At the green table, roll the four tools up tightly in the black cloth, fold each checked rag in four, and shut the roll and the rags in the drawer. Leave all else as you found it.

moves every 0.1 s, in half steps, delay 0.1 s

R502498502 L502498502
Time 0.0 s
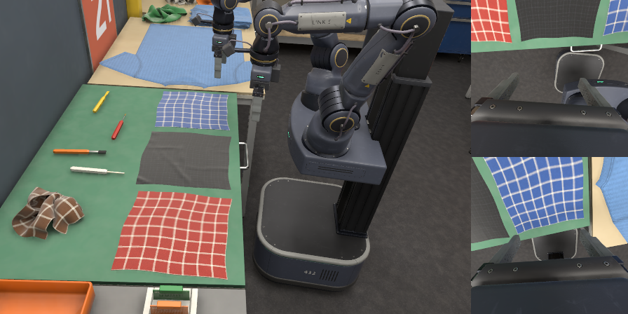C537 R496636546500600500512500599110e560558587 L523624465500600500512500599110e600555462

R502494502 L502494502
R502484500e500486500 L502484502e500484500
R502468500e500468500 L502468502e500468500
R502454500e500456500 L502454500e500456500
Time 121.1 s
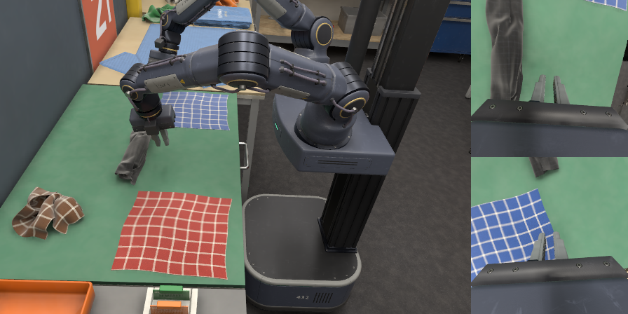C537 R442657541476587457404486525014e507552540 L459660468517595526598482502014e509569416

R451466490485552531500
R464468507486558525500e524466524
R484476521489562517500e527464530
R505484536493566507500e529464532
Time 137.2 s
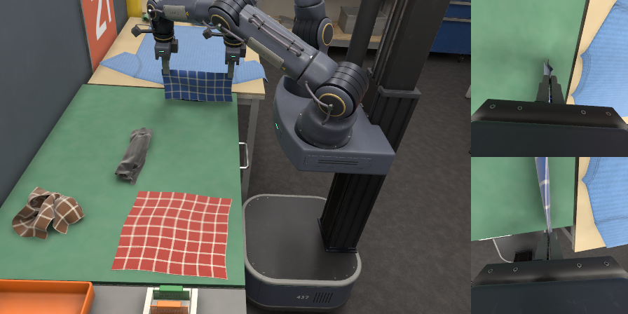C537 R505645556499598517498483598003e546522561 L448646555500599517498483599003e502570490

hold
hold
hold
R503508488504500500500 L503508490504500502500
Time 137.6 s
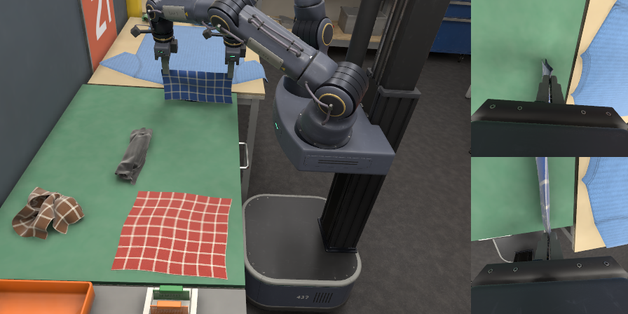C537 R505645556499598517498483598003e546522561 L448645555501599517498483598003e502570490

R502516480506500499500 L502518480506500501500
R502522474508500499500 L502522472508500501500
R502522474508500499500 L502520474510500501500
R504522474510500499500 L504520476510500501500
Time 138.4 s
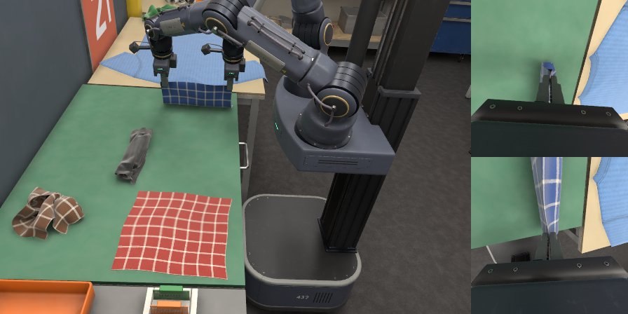C537 R505654546500595530498470595003e538528540 L448654545499596529498471596003e499567476

R502520476510500501500 L502520476510500499500
R502522476510500499500 L502520474510500501500
R502520476508500499500 L502520474510500501500
R502520476508500499500 L502520474510500501500
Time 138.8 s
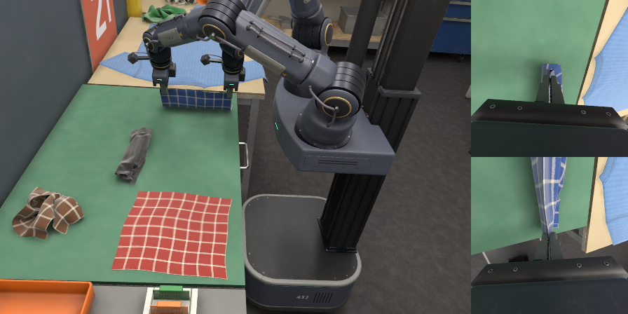C537 R505659541500593536498464593003e536532530 L448659540499593536498464593003e497568468

R502520476510500501500 L504520476510500499500
R502520476510500501500 L504518478510500499500
R504520476510500501500 L502520476510500501500
R504520476508500499500 L502520476510500501500
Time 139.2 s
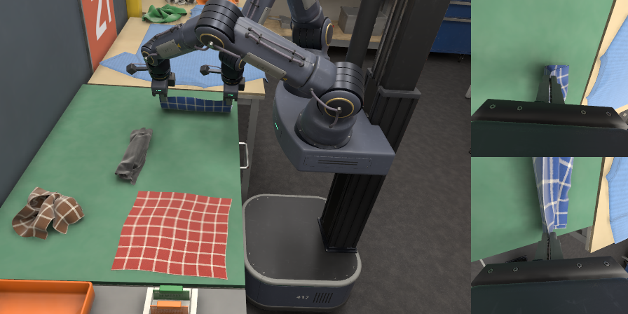C537 R505663536499590543498457590003e535538520 L448663535499591542498458591003e495570461

R502520474508500499500 L502520476510500499500e490526457
R502520476510500501500 L502520476510500499500
R502520476510500501500 L502520474510500501500
R502520474508500501500 L502518474508500501500
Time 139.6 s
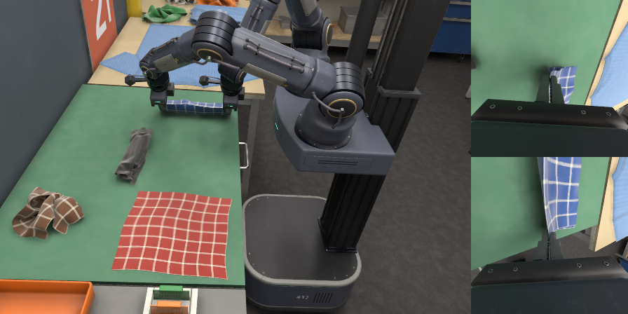C537 R505667531499587549498451587003e535544511 L449667530499587549498451587003e494575452

R502520476508500499500 L502518476508500499500
R502520476508500499500 L502520478508500499500
R502518476508500499500 L502520476508500501500
R503510486 L503510486506500501500
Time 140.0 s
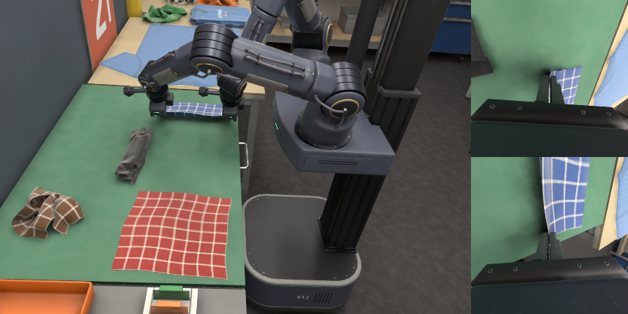C537 R505671526500584554498446584003e535550505 L449672525499584554498446584003e493579445

R504504496
hold
hold
hold
hold
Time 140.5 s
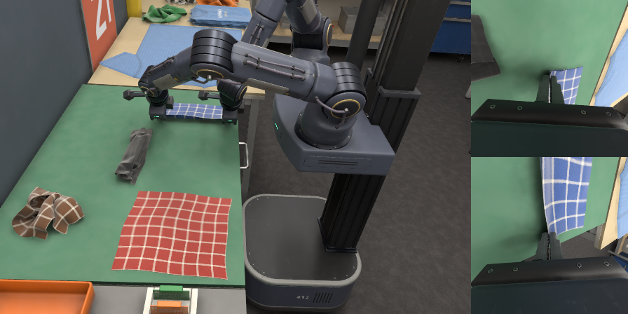C537 R506672525500584554498446584003e535551504 L449672524499584555499445584003e493579444

R500498502
L500500502
hold
R502500502 L502500502
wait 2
R502498502500500502511 L502498500500500500511
R502498502502500502500 L500496500
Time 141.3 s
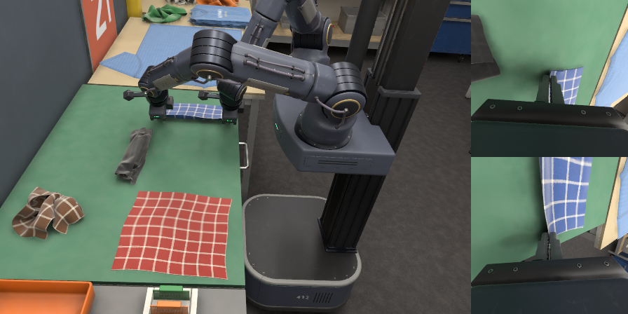C537 R506672525499584554498446584003e535551504 L449672524499584555499445584003e493580444

R502496502504500502500 L500494500502500500500
R500498500
L502498500
hold
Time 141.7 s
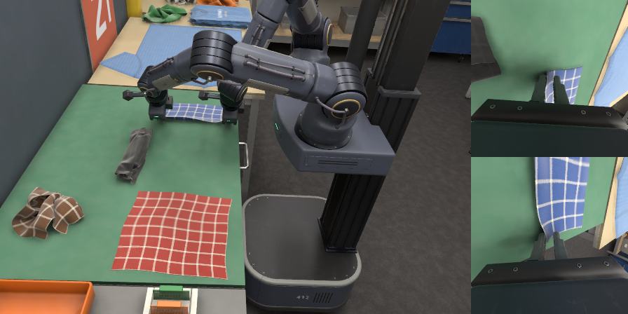C537 R505672525499583556499444583014e536551503 L449672524499583555498445583014e493580443

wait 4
R503496488 L503496488
R504492476 L502492474
R503488468 L501488468
R502484472498500500500 L502484474
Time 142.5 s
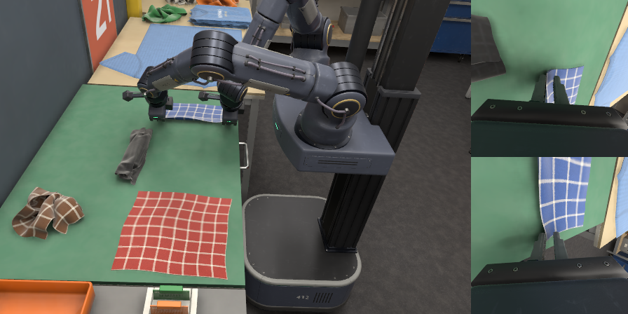C537 R506671522499583556499444583014e537551503 L449671521499583555498445583014e495579440

R500478480492500501500 L502478480494500499500
R501474486488500501500 L503472486488500499500
R501470490486500499500 L501468490486500501500
R503466490486500499500 L501468490486500501500
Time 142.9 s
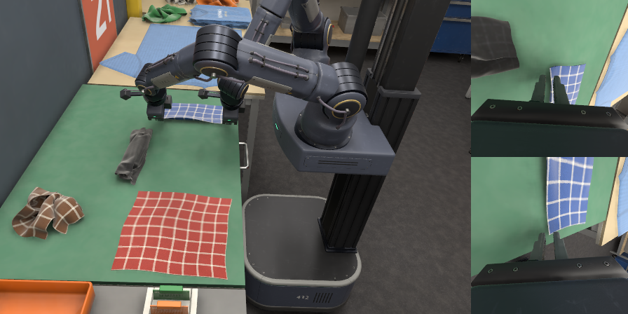C537 R506666518499586551499449586014e538546507 L449666517499586551498449586014e497572441

R501466490486500499500 L501466490486500499500
R501468492488500501500 L501468492486500499500
R502480496492500501500 L502478496
hold
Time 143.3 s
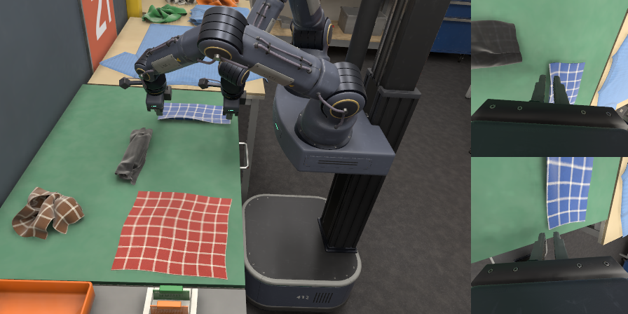C537 R506660516499590543499457590014e540539514 L449660515499590543498457590014e499566444

hold
hold
R498498526490490497531 L512498499498512504531
R494496553479478494500 L522498496497524510500
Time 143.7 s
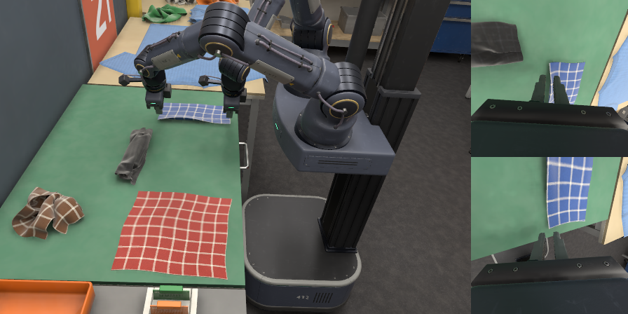C537 R506660516499591542498458591014e539538516 L449660514499590543499457590014e499566444

R494494569473474494500 L526500496495532514500
R493494565473474494500 L524500496495532514500
R493492565473474494500 L524498494497532512500
R493492565473472492500 L524498494497532512500
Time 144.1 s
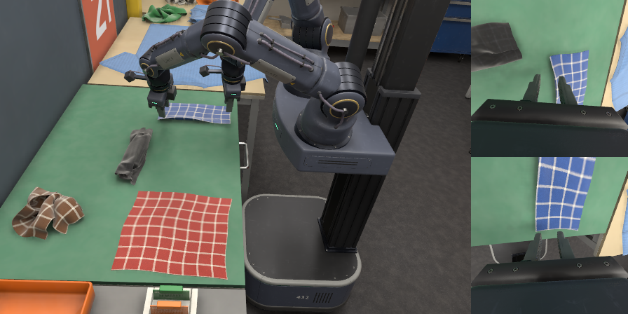C537 R504659529497597524479476595043e534531536 L453660513500592540522461589045e500564442

R493494563473474494500 L526500496495530512500
R493494561473474494500 L524498494495530512500
R490496553478472496500 L524498494497530512500
R488496543482468498500 L524498494497532512500e505500484
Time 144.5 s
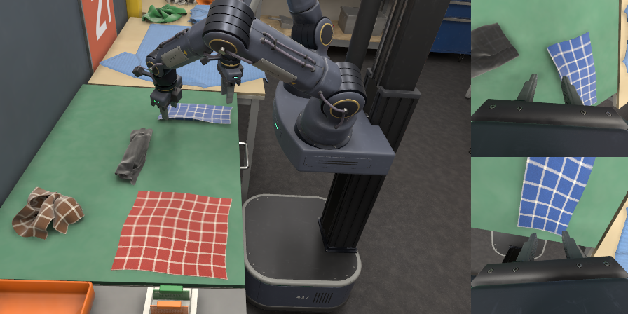C537 R502658541499600505460495592045e531529561 L458660512500593538545466583045e502562440

R483500532486466499500 L526500494497532512500
R478500524488464503500 L524498494495532512500
R477502516490464503500 L524498496495530512500
R477502514490462505500 L524500500497530512500
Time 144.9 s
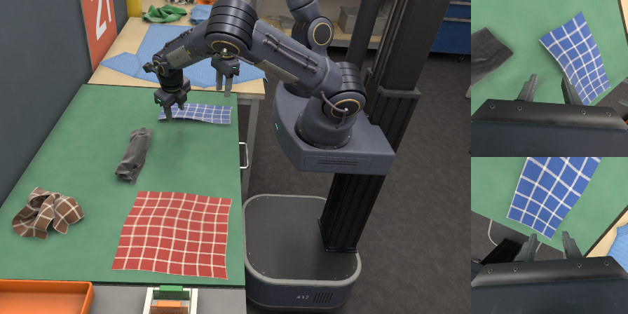C537 R498658548499600495439503579045e530531574 L462660511500594535565473571045e503561438

R475504514490462505500 L524504504497532512500
R475504514490462505500 L523504508495532512500
R477502514492464503500 L521504516495532510500
R477502514492464505500 L522506520495532508500
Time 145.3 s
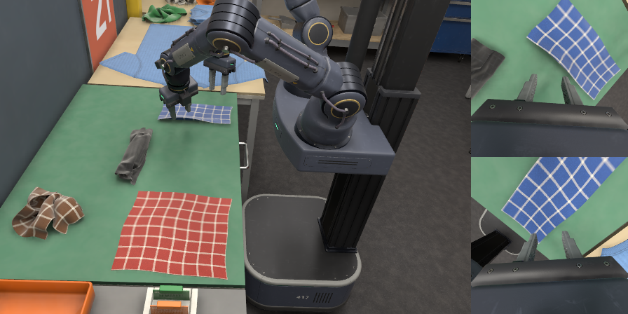C537 R493659551498599487420506560045e528534583 L467660512499595533581482555045e503561439

R477504512490464505500 L522508522495532508500
R477504510490462505500 L520506522495532510500
R474506506492462505500 L520506522495532510500
R470510503493464507500 L520506524495532510500
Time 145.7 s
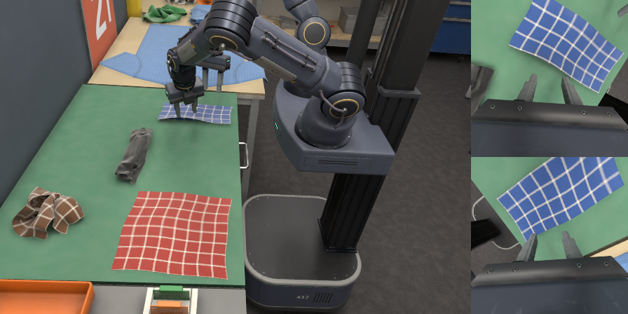C537 R488660553500598481407507537045e526539591 L471662516500596529593489536045e502561443

R466514497495464506500 L522508522495532510500
R463516493495464508500 L522506522495532508500
R463516491497462508500 L522506522495534508500
R465514491497466508500 L518506521497530508500e491510517
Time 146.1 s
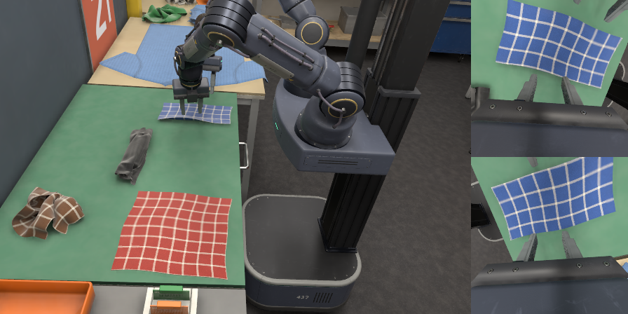C537 R481663552501597477401503511045e520546595 L475664521500597525599496514045e500562448

R477510494499478506500 L513504513499520506500e495508508
Le496506502
L502498500
hold
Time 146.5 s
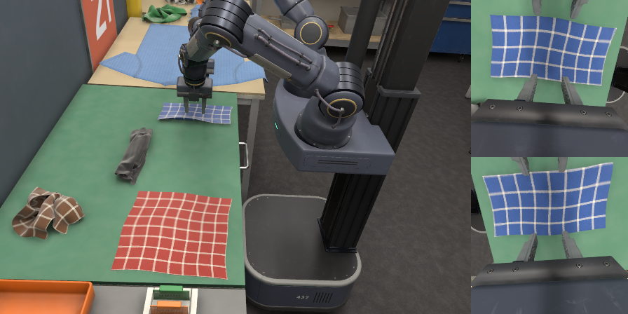C537 R476665552501597476400500498045e518548595 L477665524500597524600500502045e500563449

R502498498500500500500
hold
L502498498
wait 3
R502506496 L500506504
R503514494 L501514510
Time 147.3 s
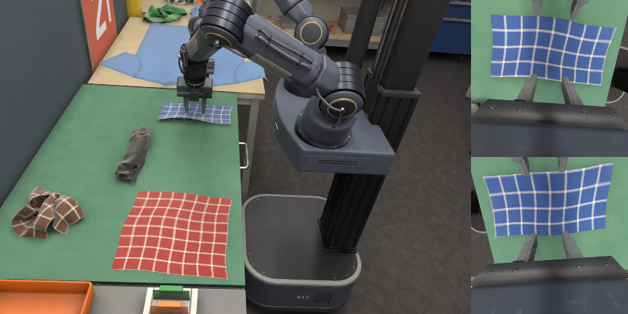C537 R476665552501597476400500498045e518548595 L477665524500597524600500502045e499563449

R503520492 L501520514
R503518492 L503518514
R503518494 L503518510
R502520496 L501518506500500502500
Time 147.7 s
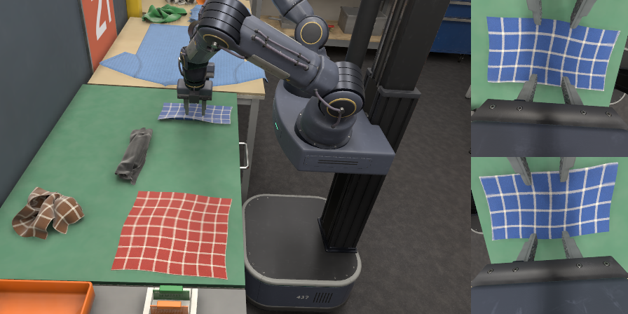C537 R477669550501597476400500498045e515551594 L477669526500597524600500502045e498565453

R502520496 L502522502
R502518496 L502520498
R502512498 L502512496
R502504500
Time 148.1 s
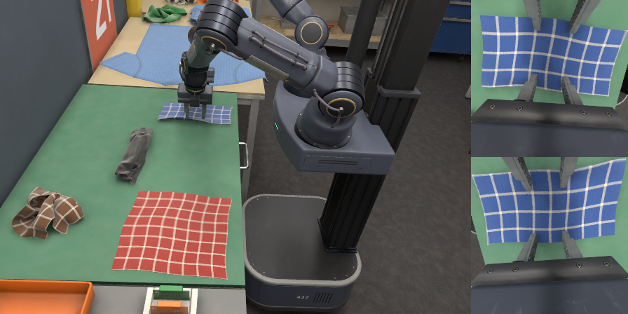C537 R477673549501597476400500498045e512553593 L477673527499597524600501502045e497567454

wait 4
R502498498
hold
hold
hold
R500500498 L502500500
R500502498 L502502500
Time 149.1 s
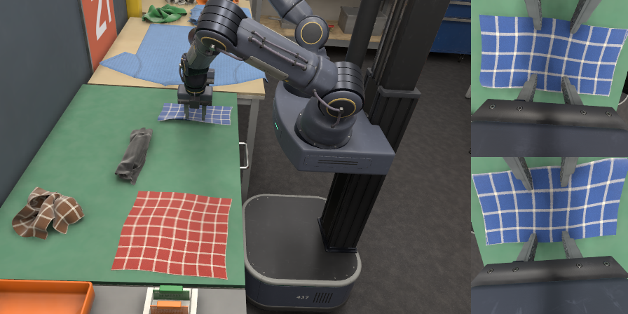C537 R477673549501597476400500498045e512553593 L477673527499597524600501502045e497567454

R502504498 L502504500
R502504498 L502506500
R502504496 L502506500
R502506496
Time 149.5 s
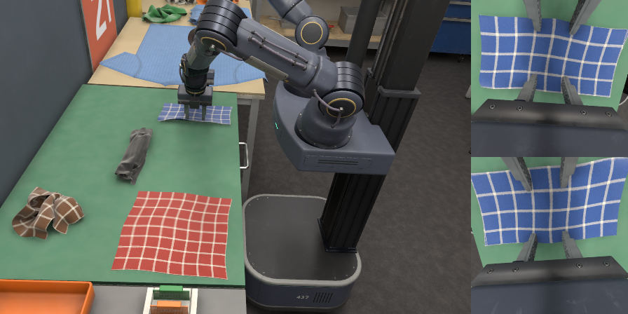C537 R477674549501597476400500498045e512553593 L477674527499597524600501502045e497567455

hold
R502504498
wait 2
R502504498498500502490 L502506500500500498490
R502504498498500502490 L502506500500500498490
R502504498498500500490 L502504498500500500490
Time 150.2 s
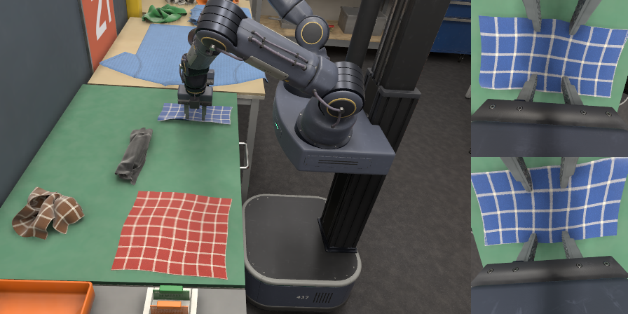C537 R477674549500597476400500498045e512554593 L477674527499597524600501502045e497568455

R502504498500500500500
R502502498500500500490
R502504498500500502490 L502506498
R502504498500500502490 L502506498500500500490
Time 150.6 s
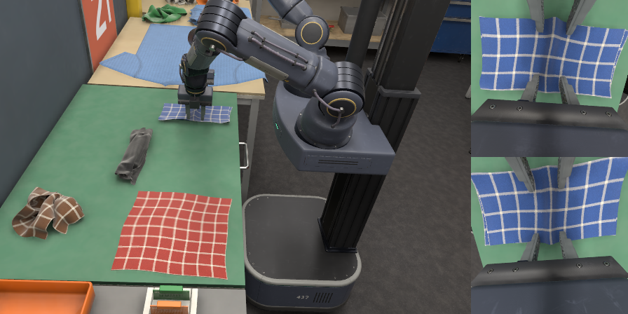C537 R477674549501597476400500498036e512554593 L477674527499597524600501502035e497568455

R502504498500500500490 L502504498498500500490
R500504498500500500496 L500504498498500500496
L500506498
hold
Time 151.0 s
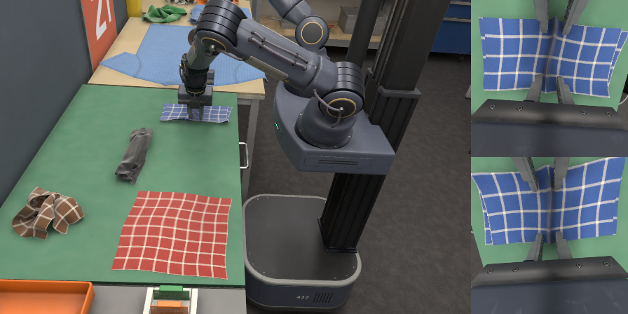C537 R477674549501597476400500498023e512554593 L477674527499597524600500502026e497568455

hold
hold
hold
L502504498
hold
L502506498
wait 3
R502502498498500500490 L502506498500500500490
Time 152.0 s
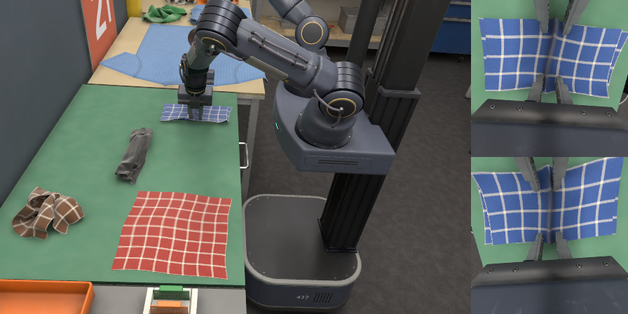C537 R477674549501597476400500498023e512554593 L477674527499597524600500502022e497568455

R502502498498500500490 L502504498500500500490
R500502498500500502490 L502504498500500500490
hold
R502504498500500500492 L502504498500500500494
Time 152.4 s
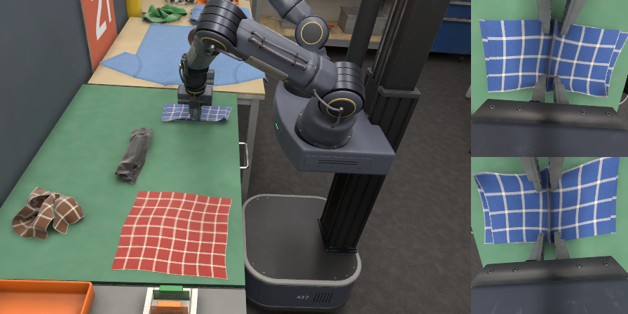C537 R477674549500597476400500498013e512553593 L477674527499597524600500502013e497568455

R502502498500500500494 L502504498500500500494
L502504498500500500494
R502502498500500500495 L504504498500500500495
L504504498
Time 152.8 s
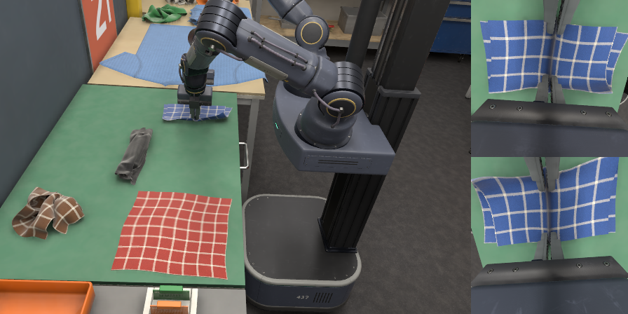C537 R477674549500597476400500498003e512553593 L477674527499597524600501502005e497568455

hold
R504504498
hold
hold
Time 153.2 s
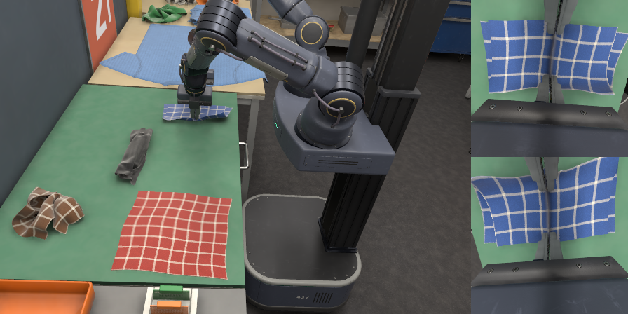C537 R477674549500597476400500498003e512553593 L476674527499597524600501502003e497568455

R504502500
L504506498
hold
R504504498 L504504498
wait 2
R504502498
R505498494 L505498492500498498500
R507492487 L509494487
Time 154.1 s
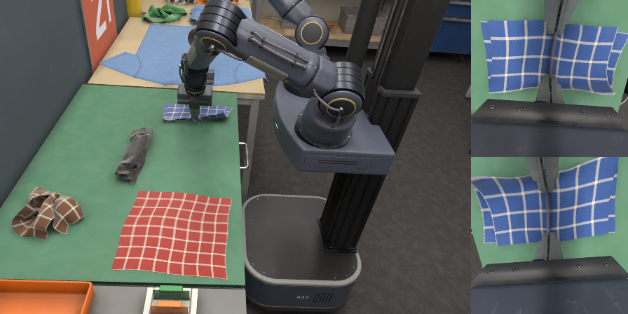C537 R477674549500597476400500498003e512553593 L477674527499597524600500502003e497567455

R511490483 L511490483
R511490483 L511490483
R513494483 L512494481
R514496481 L514498479
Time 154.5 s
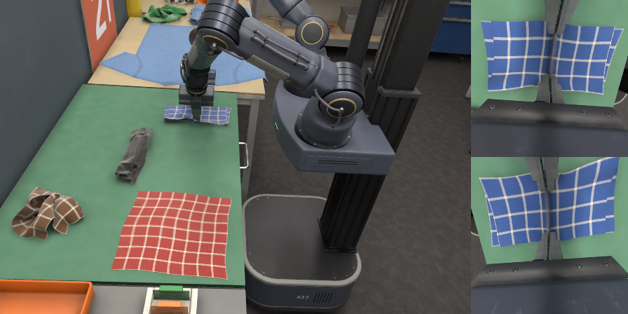C537 R479672545501597476400500498003e512552591 L479672523499597524600500502002e498565452

R514498479 L514498479
R514498481 L514498479
R514498481 L516498481
R517498483 L517500483
